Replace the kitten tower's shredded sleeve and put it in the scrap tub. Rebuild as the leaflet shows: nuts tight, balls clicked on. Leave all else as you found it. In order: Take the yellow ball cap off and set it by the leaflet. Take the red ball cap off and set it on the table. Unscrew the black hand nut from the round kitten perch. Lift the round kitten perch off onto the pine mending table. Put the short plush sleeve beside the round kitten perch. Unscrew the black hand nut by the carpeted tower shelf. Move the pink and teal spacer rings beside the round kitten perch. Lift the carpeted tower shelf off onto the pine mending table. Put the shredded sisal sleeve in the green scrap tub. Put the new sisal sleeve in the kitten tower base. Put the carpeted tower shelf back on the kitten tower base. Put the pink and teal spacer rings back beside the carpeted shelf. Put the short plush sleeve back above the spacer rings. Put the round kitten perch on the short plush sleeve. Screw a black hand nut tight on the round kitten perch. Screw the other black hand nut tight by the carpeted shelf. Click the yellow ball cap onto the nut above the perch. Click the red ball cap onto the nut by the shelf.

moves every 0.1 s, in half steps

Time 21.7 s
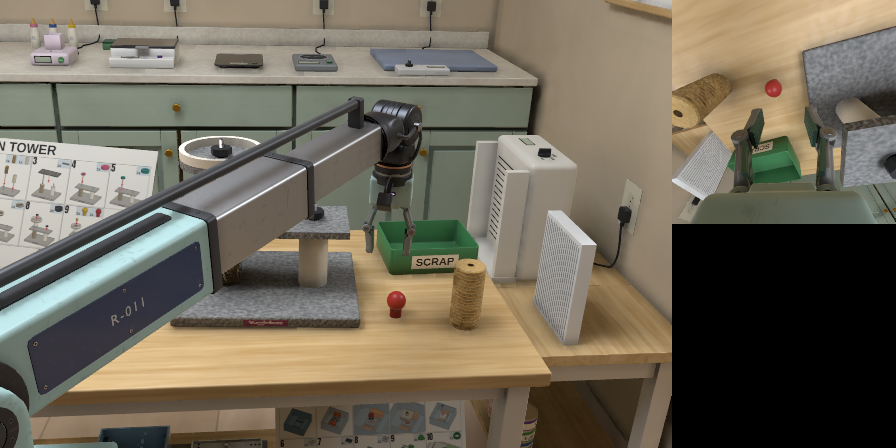C523 R528634543500600500402500520053e514579522

R442378514500566500500
R433382514498570501500
R426388517498574501500
R418398519501576502500
R408406521500576500500
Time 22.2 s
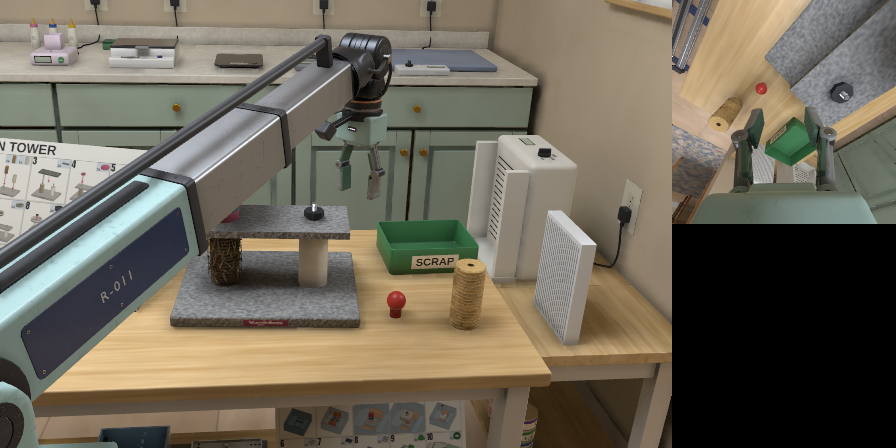C523 R513608546500600500427500568053e501556525

R399416524500576500500
R389426527500576500500
R383440528501576502500
R379452528501574502500
R375466529501572502500
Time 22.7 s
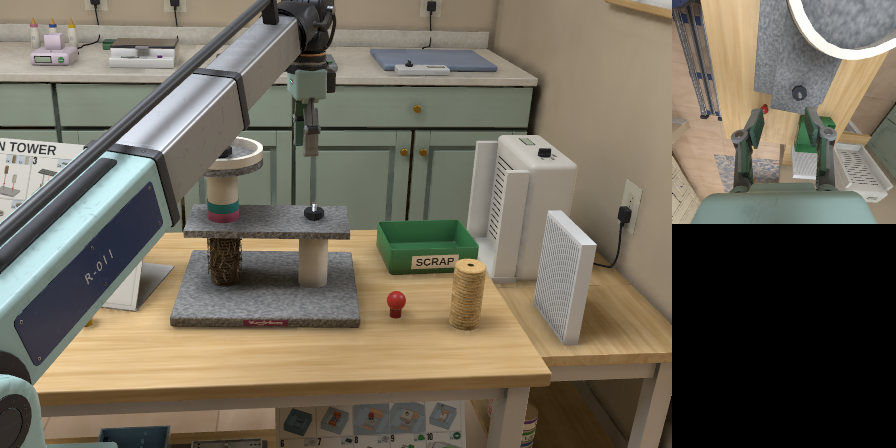C523 R488592552500600500477500597053e480542530

R371476530500570500500
R369482530500566500500
R371488530500560500500
R385492528501550502500
R410496521501538502500
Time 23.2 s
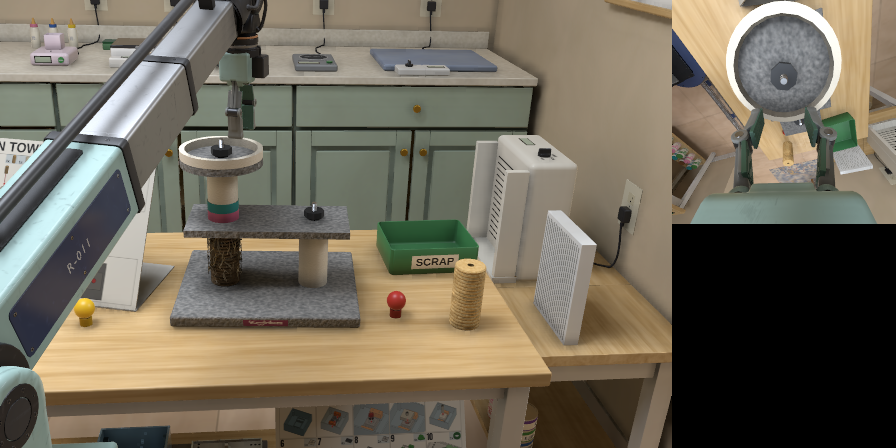C523 R460587559501600500525500597053e455538535

R442498514501524502500
hold
R490500503
hold
hold
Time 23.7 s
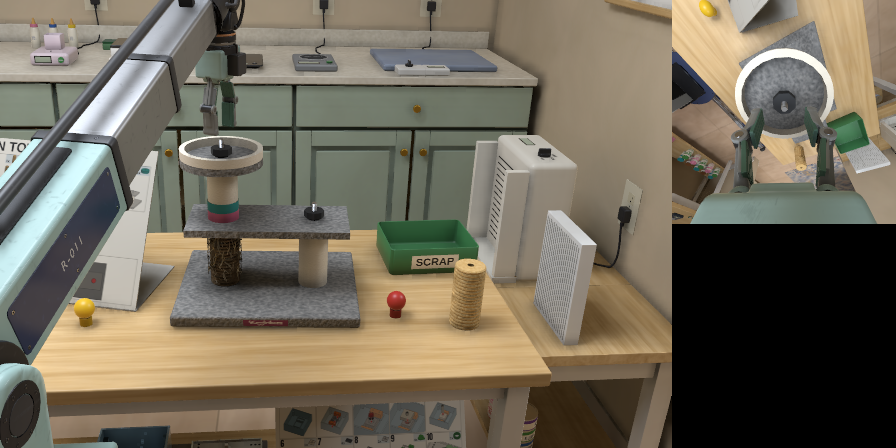C523 R452587560500600500535500594053e448538537

R500514500
R500528500
R500540500
R500542500
R500540500
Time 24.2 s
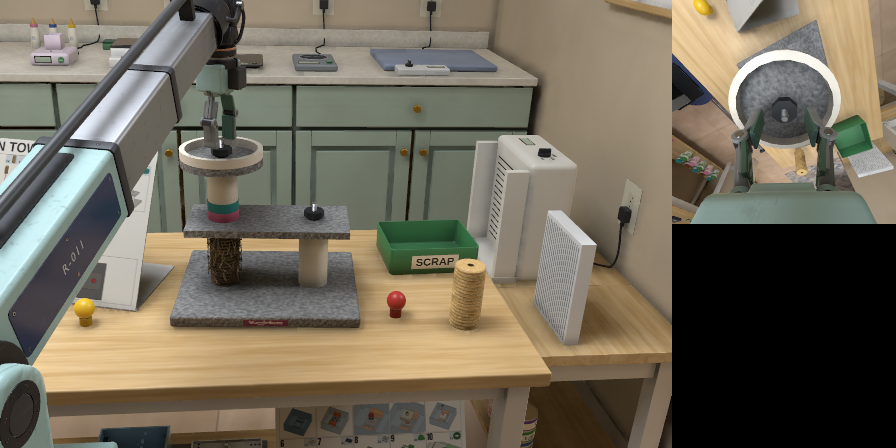C523 R452594560500600500535500594053e448543537

R500534500
R500522500
hold
hold
R500500500500500500460
R500500500500500500460
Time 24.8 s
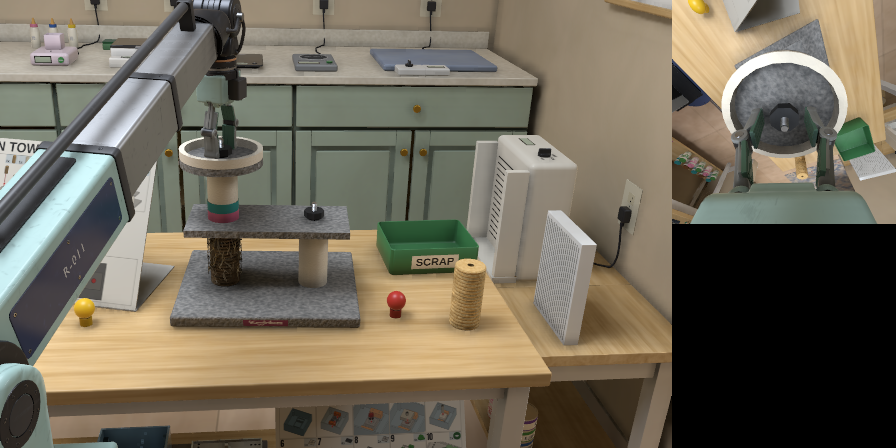C523 R452598560500600500535500594053e448547537

R500500500500500500460
R500500500500500500460
R500500500500500500465
hold
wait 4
R500500500500458500500
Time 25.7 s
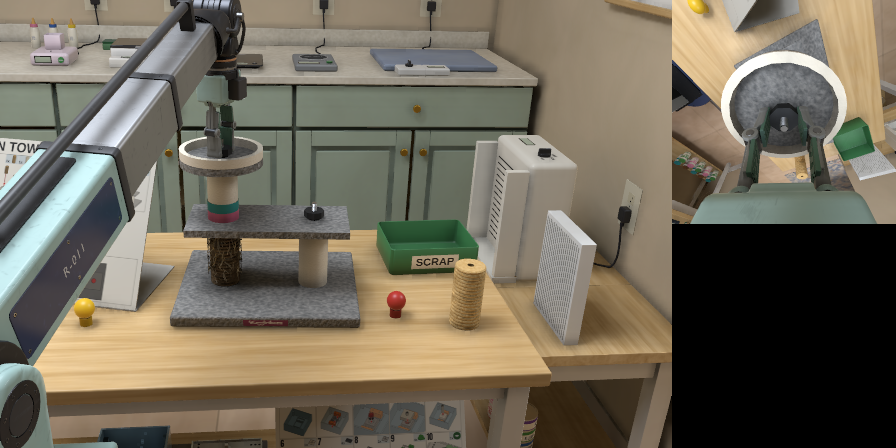C523 R452598561500600500535500594034e448547537

R500500500500416500500
R500500500500384500500
R500500500500376500500
R500500500500374500500
R500500500500374500500
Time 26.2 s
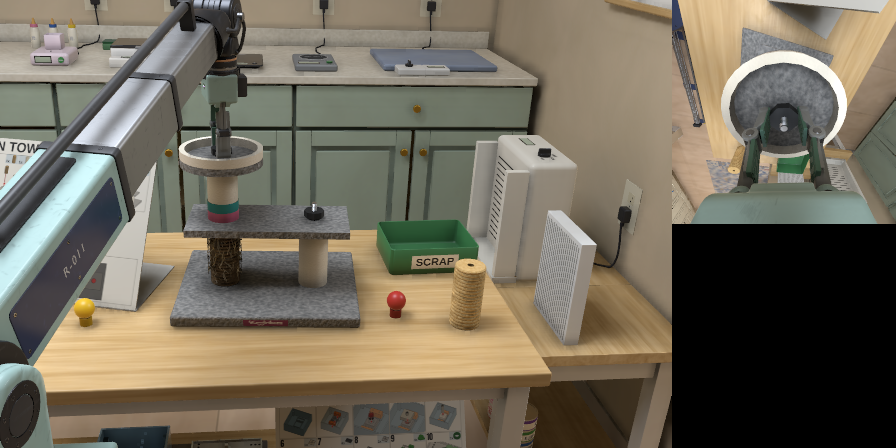C523 R452598560500600500458500591034e448547537

R500500500500376500500
R500500500500376500500
R500500500500376500500
R500500500500374500500
R500500500500374500500
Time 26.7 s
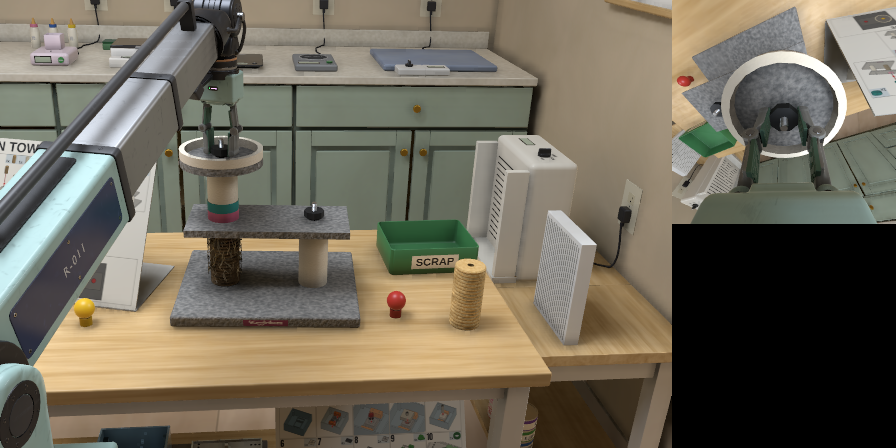C523 R452598560500600500402500518034e448547537

R500500500500374500500
R500500500500376500500
R500500500500376500500
R498500501500376500500
R498500501500374500500
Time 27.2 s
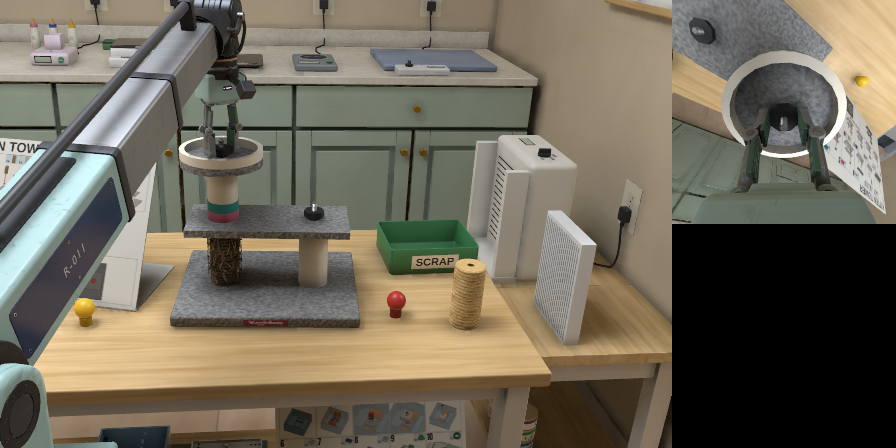C523 R453597560500600500429500430034e448547537

R498500501500374500500
R498500501500374500500
R498500501500376500500
R498500501500376500500
R498500501500374500500
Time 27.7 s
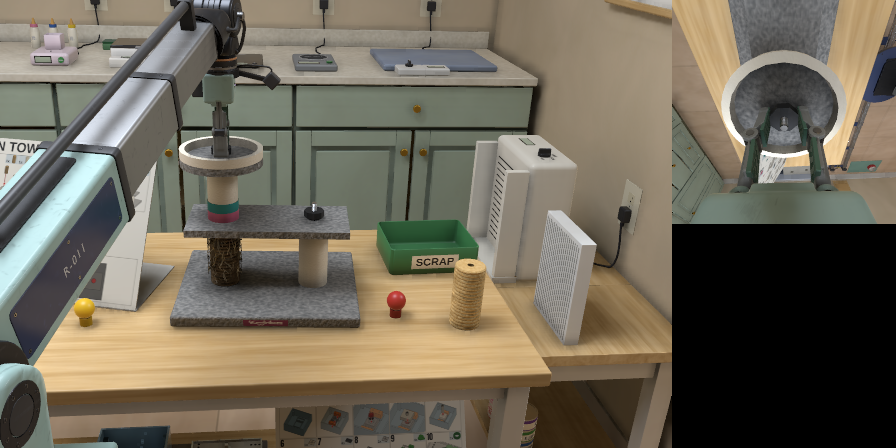C523 R453597561500600500517500402034e448547537

R498500501501374502500
R498500499501374502500
R499500498501382502500
R499500498500410500500
R499500498500444500511
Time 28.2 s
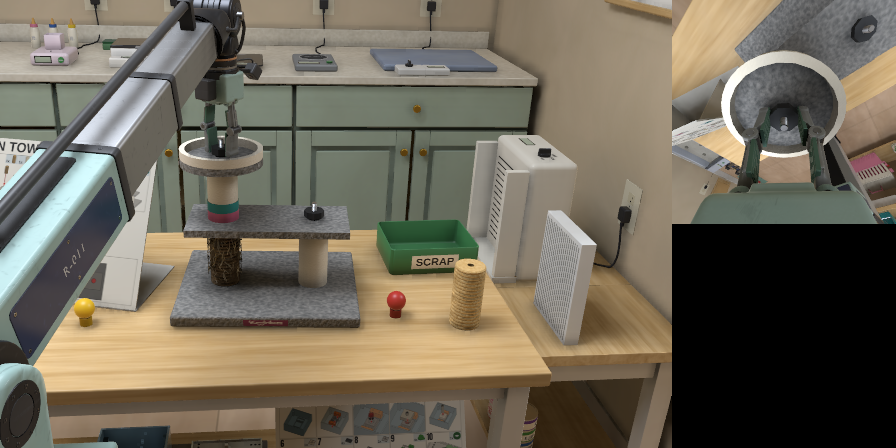C523 R453597561500600500588500453034e448547537

hold
hold
hold
hold
hold
R500500500500544500500
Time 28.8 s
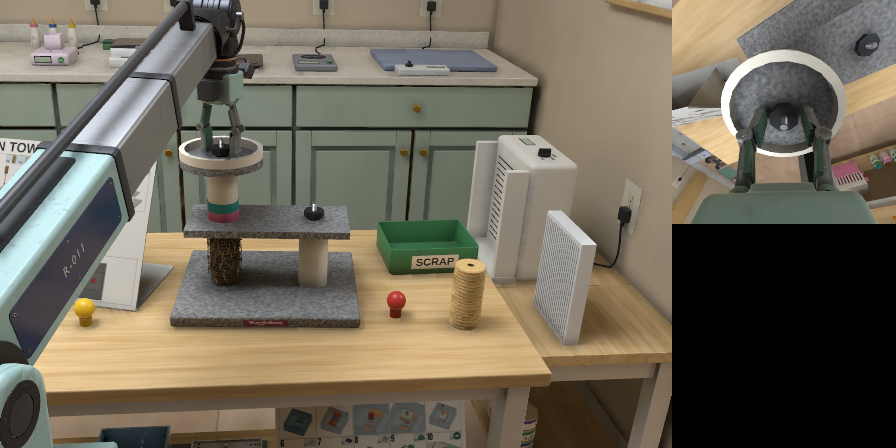C523 R452597560500600500593500463045e448547537

R500500500500586500500
R500500500500618500500
R500500500500626500500
R500500500500628500500
R500500500500626500500
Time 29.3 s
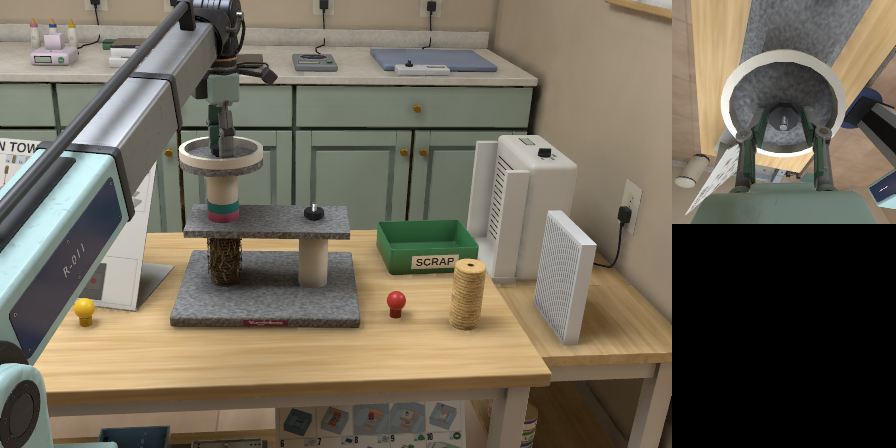C523 R452597560500600500537500407045e448547537

R500500500500626500500
R500500500500626500500
R500500500500628500500
R500500500500628500500
R500500500500628500500
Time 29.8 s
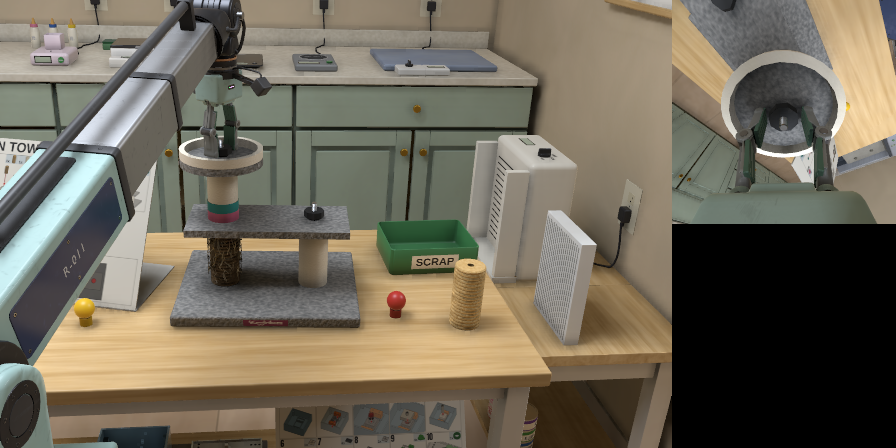C523 R452597560500600500444500417045e448547537

R500500500500628500500
R500500500500626500500
R500500500500626500500
R500500500500626500500
R500500500500628500500
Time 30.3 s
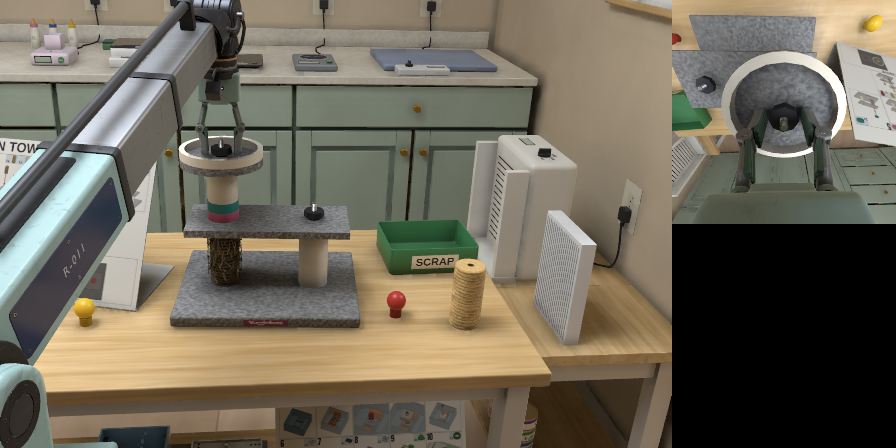C523 R452597560500600500400500501045e448547537

R500500500500628500500
R500500500500628500500
R500500500500626500500
R500500500500626500500
R500500500500628500500
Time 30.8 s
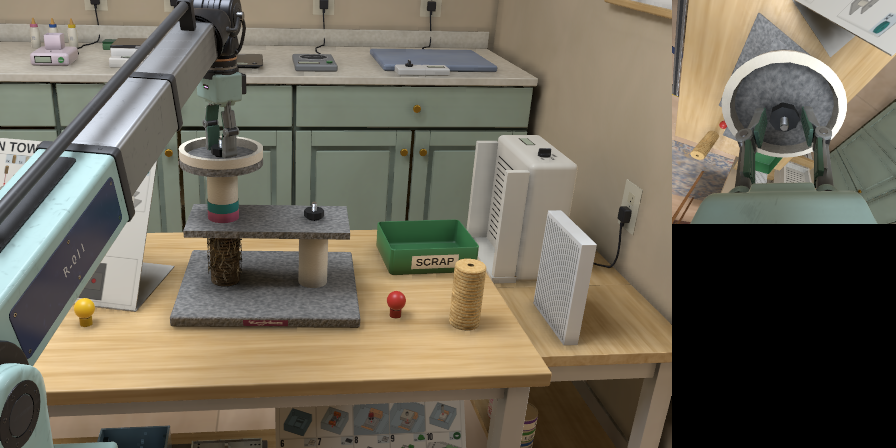C523 R452597560500600500445500584045e448547537

R500500500500628500500
R500500500500628500500
R500500500500626500500
R500500500500626500500
R500500500500628500500
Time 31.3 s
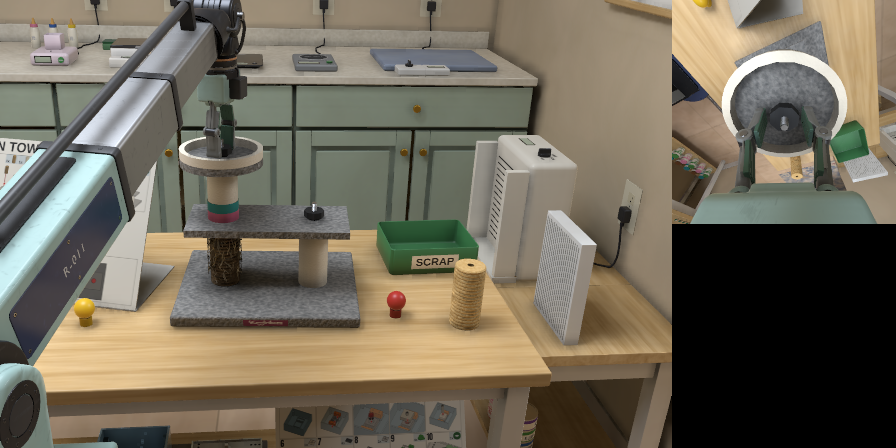C523 R452597560500600500539500592045e448547537

R500500500500628500500
R500500500500620500500
R500500500500584500500
hold
hold
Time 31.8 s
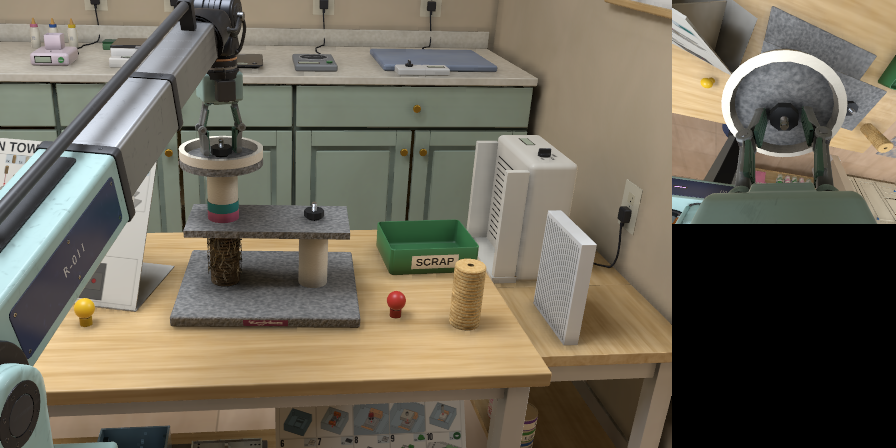C523 R452597560500600500592500540045e448547537

R500500500500502500460
R500500500500500500460
R500500500500500500460
R500500500500500500465
hold
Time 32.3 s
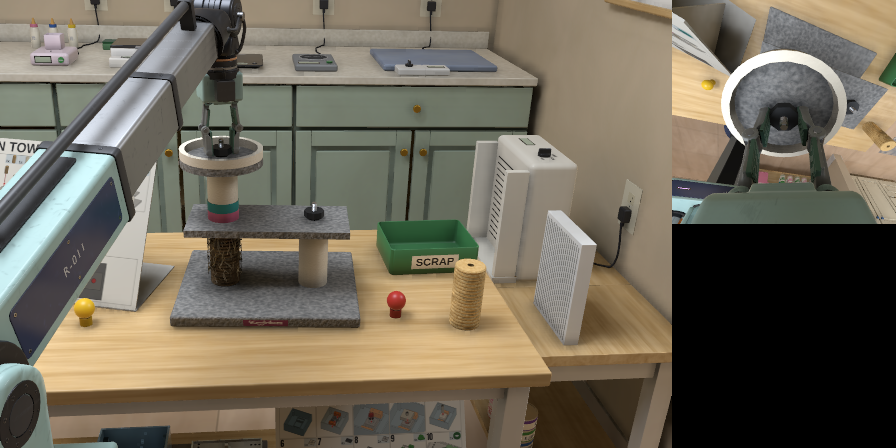C523 R453597560500600500592500539034e448547537

hold
R500500500500452500500
R500500500500406500500
R500500500500372500500
R500500500500366500500
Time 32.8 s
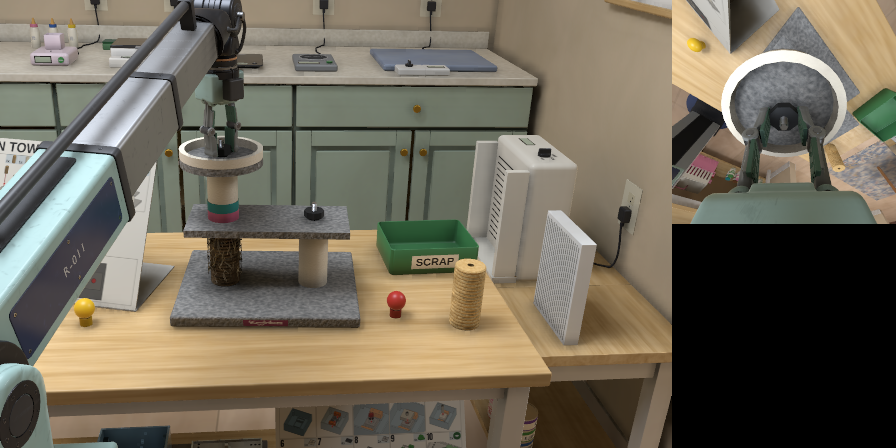C523 R453597561500600500558500581034e449547537

R500500500500366500500
R500500500500366500500
R500500500500364500500
R500500500500364500500
R500500500500364500500
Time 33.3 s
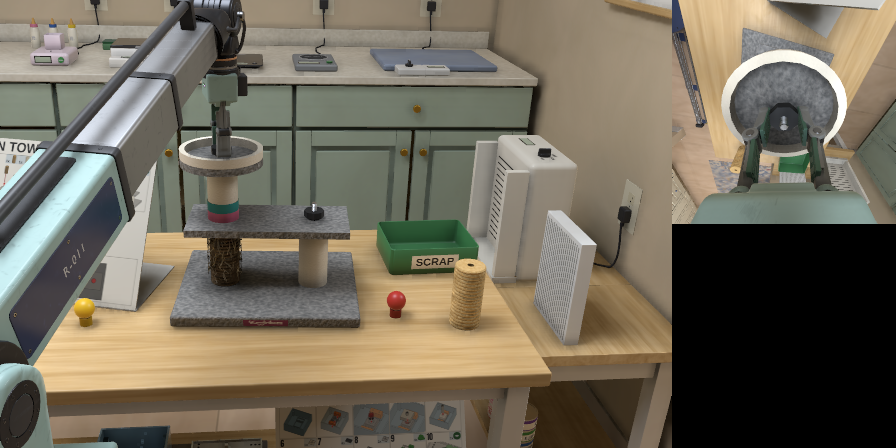C523 R453597561500600500459500591034e448547537

R500500500500364500500
R500500500500364500500
R500500500500364500500
R500500500500366500500
R500500500500366500500
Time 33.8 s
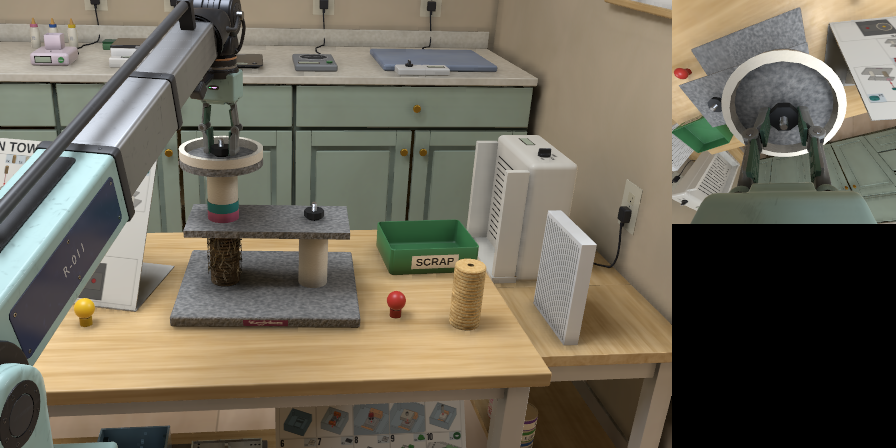C523 R452597561500600500401500511034e448547537

R500500500500364500500
R500500500500364500500
R500500500500364500500
R500500500500364500500
R500500500500364500500
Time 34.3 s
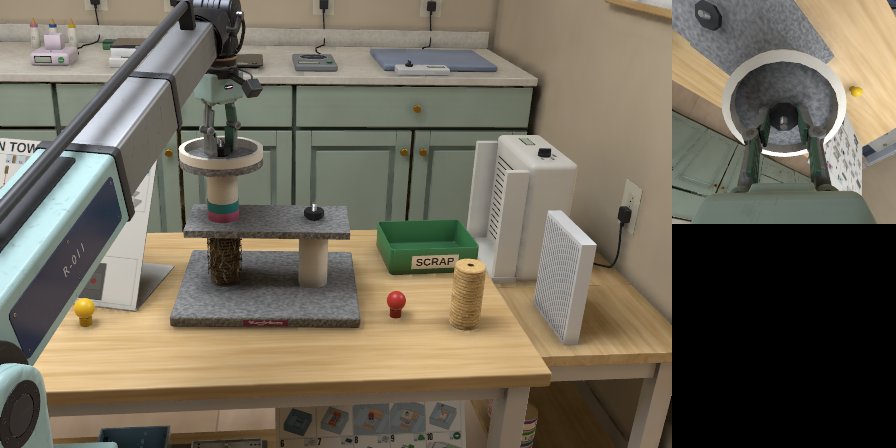C523 R452597561500600500441500419034e448547537

R500500500500364500500
R500500500500364500500
R500500500500364500500
R500500500500366500500
R500500500500366500500
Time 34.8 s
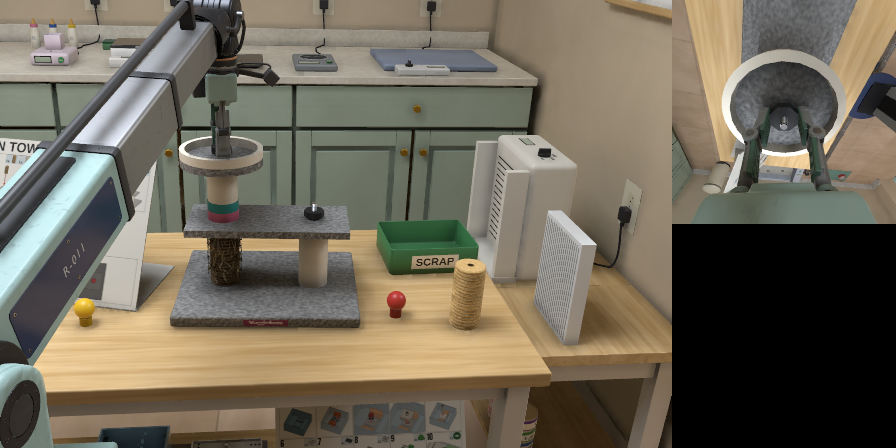C523 R452597561500600500540500408034e448547537

R500500500500364500500
R500500500500370500500
R500500500500402500500
R500500500500442500511
R500500500500474500500
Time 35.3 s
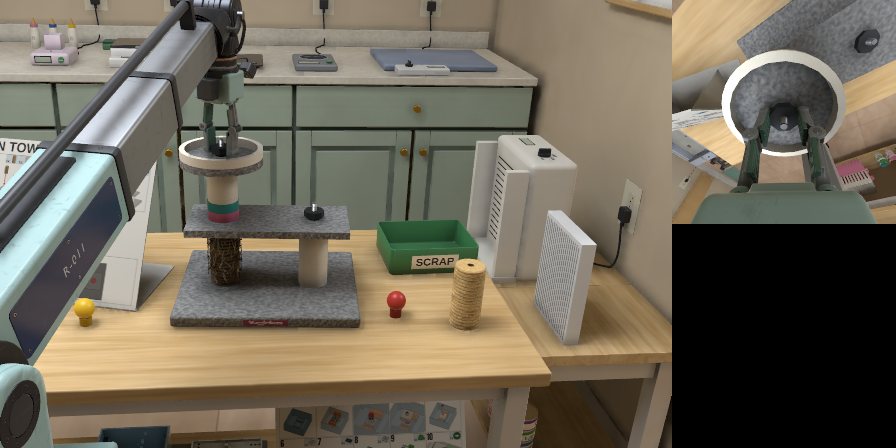C523 R452597560500600500592500461036e448547537

hold
hold
hold
hold
R500500500500544500500
R500500500500588500500
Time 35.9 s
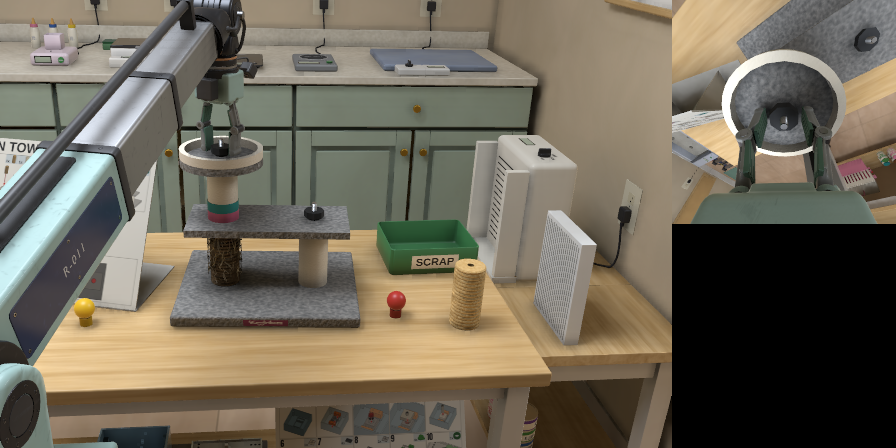C523 R452597561500600500587500451045e448547537

R500500500500620500500
R500500500500626500500
R500500500500628500500
R500500500500628500500
R500500500500628500500
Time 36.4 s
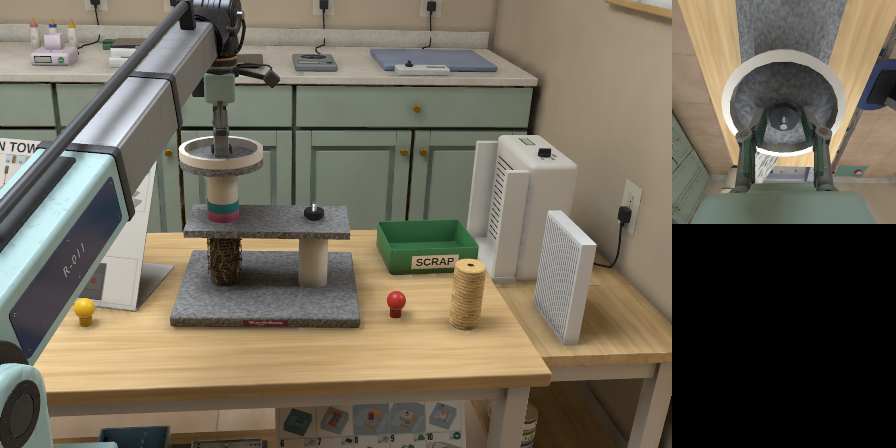C523 R452597560500600500508500400045e448547537

R500500500500628500500
R500500500500628500500
R500500500500628500500
R500500500500628500500
R500500500500628500500
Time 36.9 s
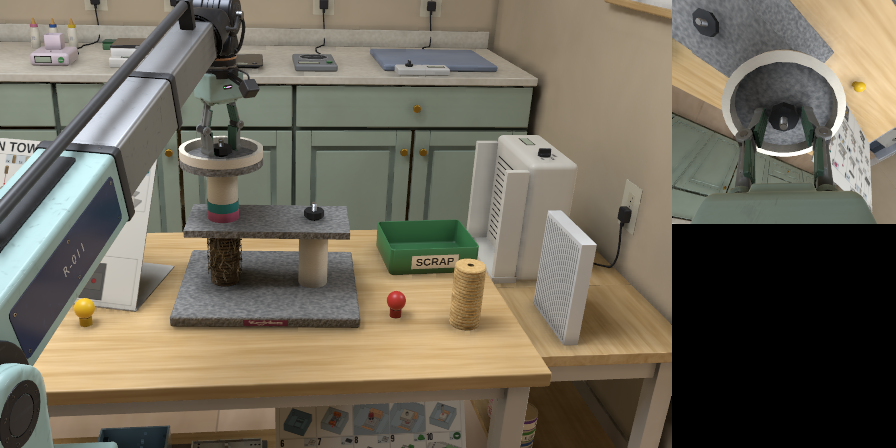C523 R452597560500600500421500438045e448547537

R500500500500628500500
R500500500500628500500
R500500500501628502500
R500500500501628502500
R500500500500628500500
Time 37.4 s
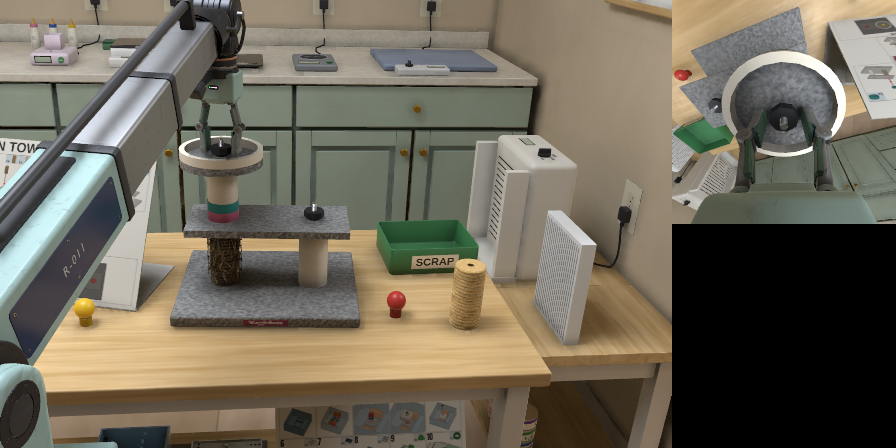C523 R452597560500600500405500532045e448547537

R500500500500628500500
R500500500500628500500
R500500500500628500500
R500500500500626500500
R500500500500626500500
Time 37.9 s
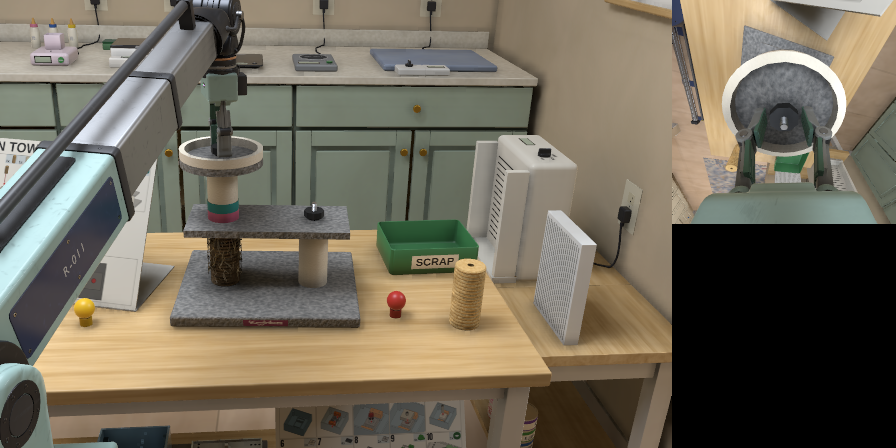C523 R452597561500600500474500596045e448547537

R500500500500628500500
R500500500500628500500
R500500500500628500500
R500500500500628500500
R500500500500628500500
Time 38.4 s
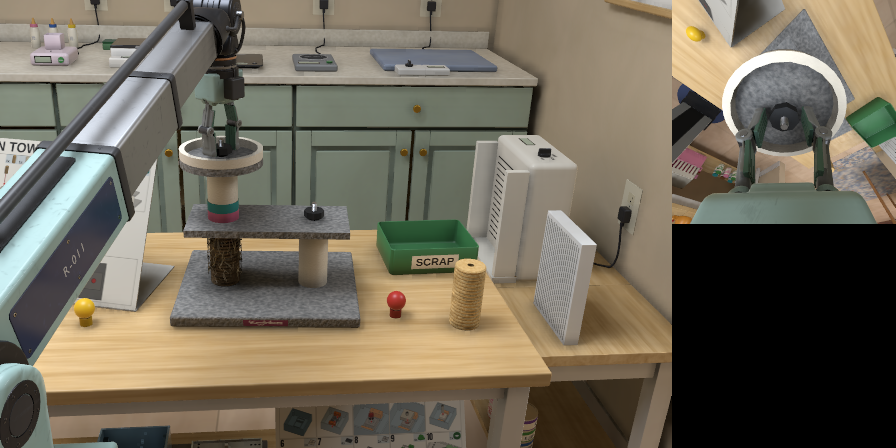C523 R452597561500600500566500575045e448547537

R500500500500620500500
R500500500500584500500
hold
R500500500500512500500
R500500500500502500460
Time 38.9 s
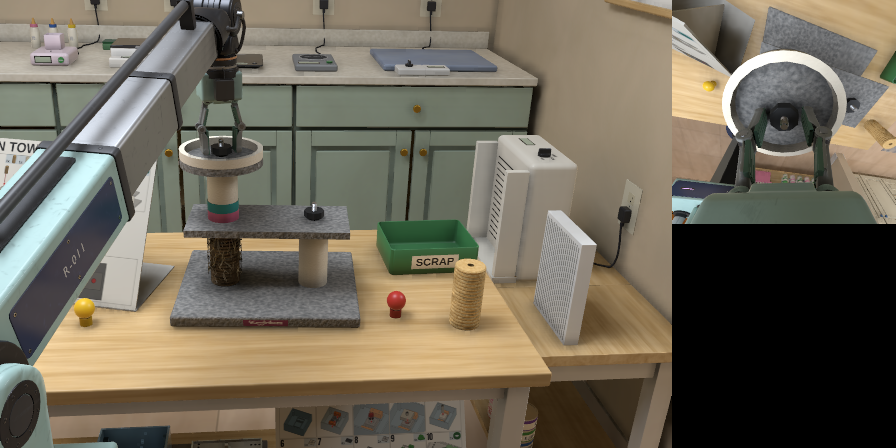C523 R452597561500600500593500537045e448547537

R500500500500500500460
R500500500500500500460
R500500500500500500460
R500500500500500500490
R500500500500500500490
R500500500500500500490
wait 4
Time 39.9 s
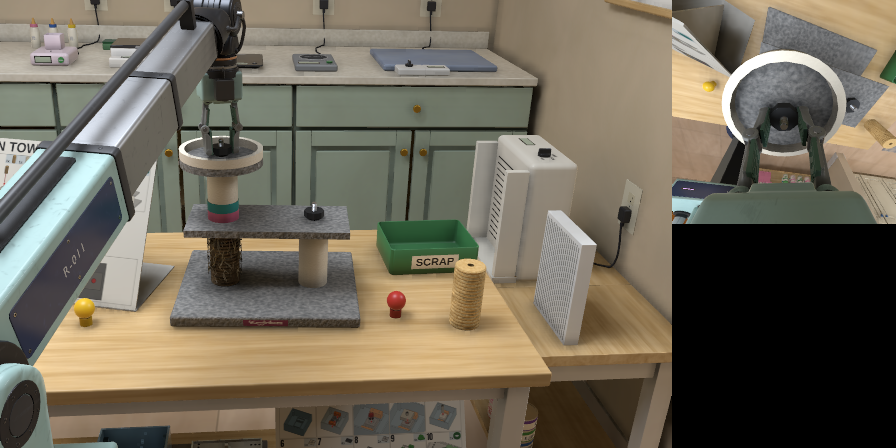C523 R452597561500600500593500537034e448547537

R500500500500456500500
R500500500500412500500
R500500500500382500500
R500500500500376500500
R500500500500374500500
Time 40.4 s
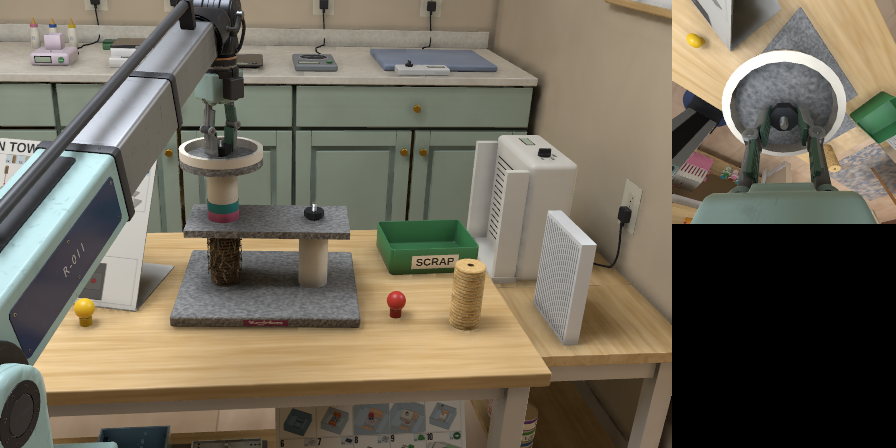C523 R452597561500600500556500583034e448547537

R500500500500374500500
R500500500501374502500
R500500500501374502500
R500500500500374500500
R500500500500374500500
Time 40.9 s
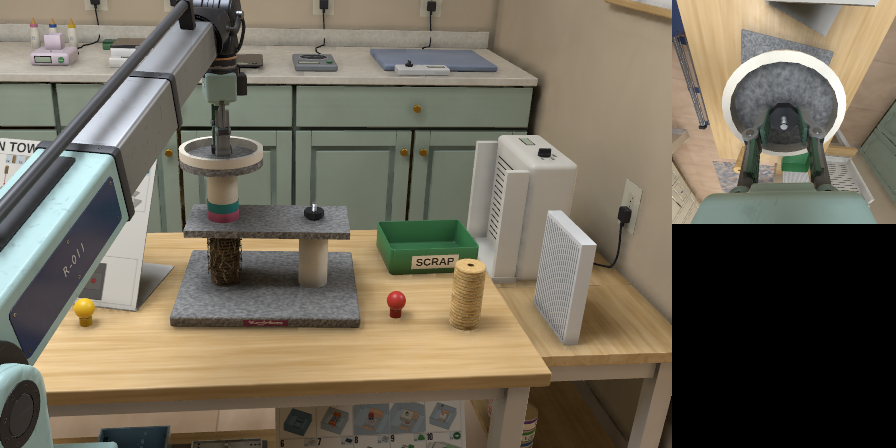C523 R452597561500600500463500593034e448547537

R500500500500372500500
R500500500500372500500
R500500500500374500500
R500500500500374500500
R500500500500374500500
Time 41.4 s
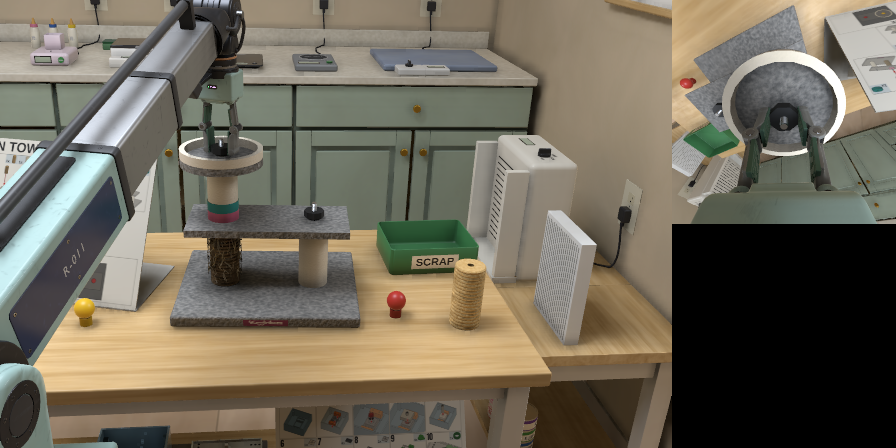C523 R452597561500600500402500521034e448547537

R500500500500374500500
R500500500500374500500
R500500500500374500500
R500500500500372500500
R500500500500372500500
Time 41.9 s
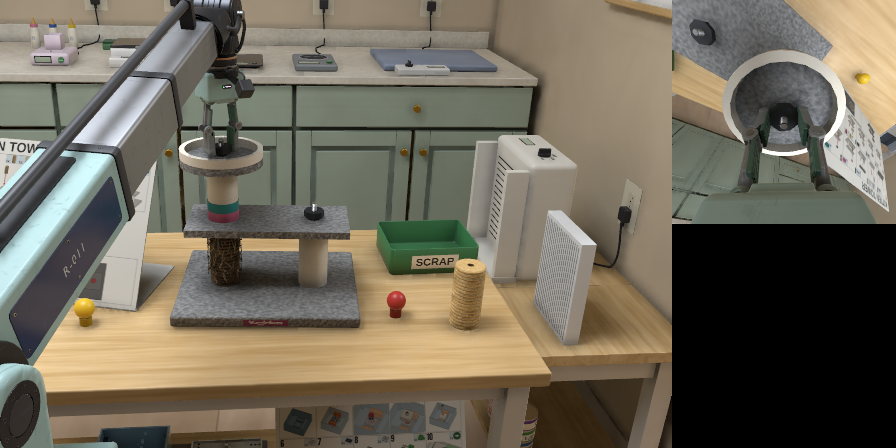C523 R452597561500600500428500431034e448547537

R500500500500374500500
R500500500500374500500
R500500500500374500500
R500500500500374500500
R500500500500374500500
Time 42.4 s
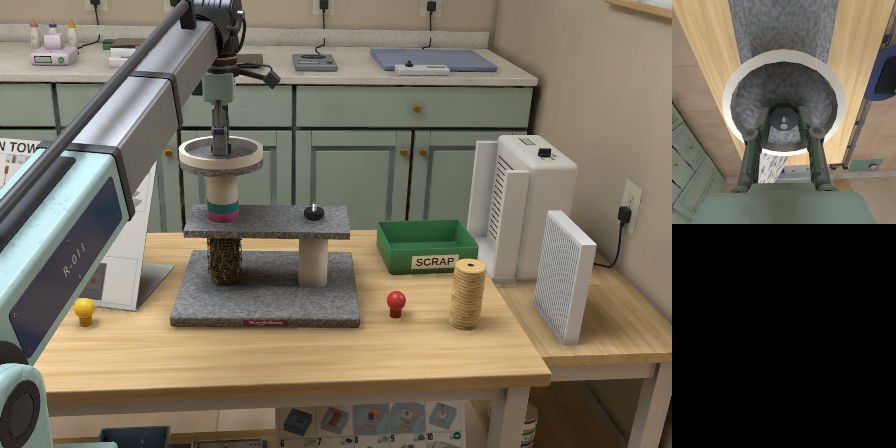C523 R452597561500600500516500401034e449547537

R500500500500374500500
R500500500500372500500
R500500500500378500500
R500500500500408500500
R500500500500446500511
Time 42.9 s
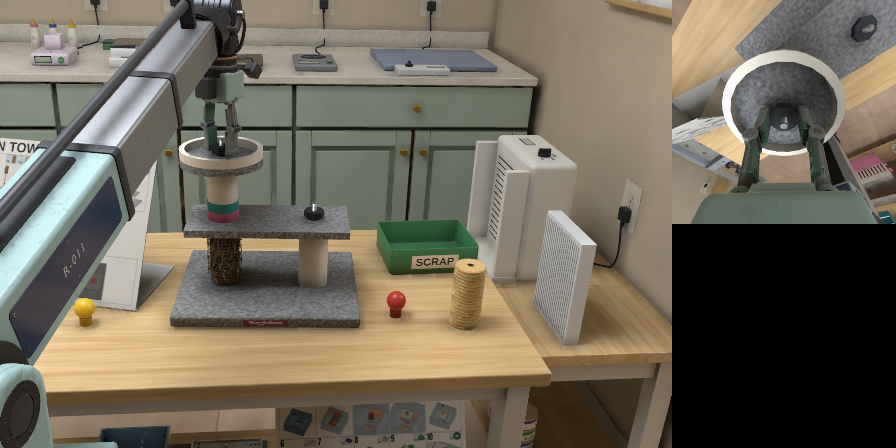C523 R452597561500600500588500453034e448547537

R500500500500476500500
hold
hold
hold
hold
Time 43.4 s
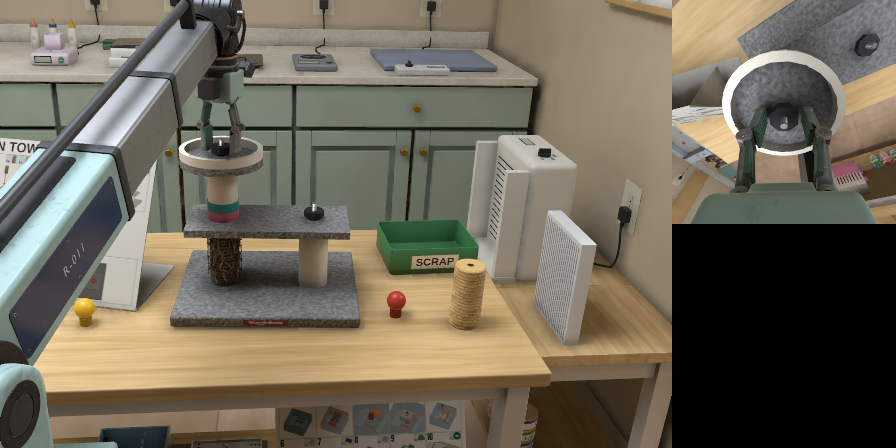C523 R452597561500600500593500463045e448547537

R500500500500544500500
R500500500500588500500
R500500500500618500500
R500500500500626500500
R500500500500626500500
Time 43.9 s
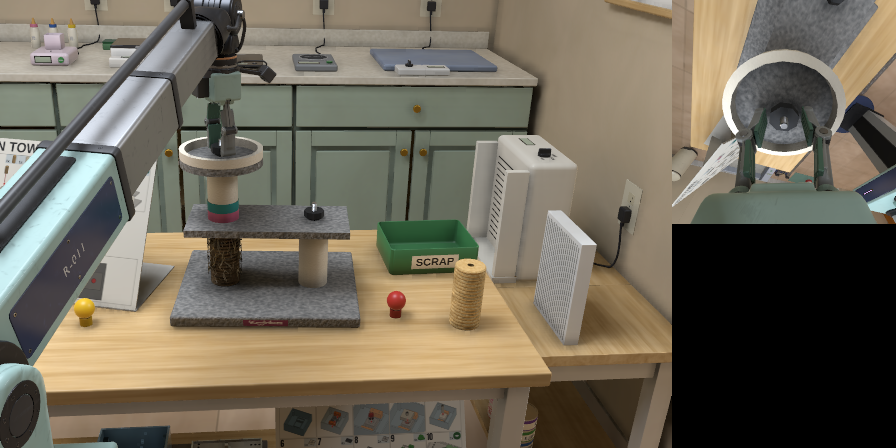C523 R452597561500600500546500411045e449547537

R500500500500628500500
R500500500500626500500
R500500500500628500500
R500500500500628500500
R500500500500628500500
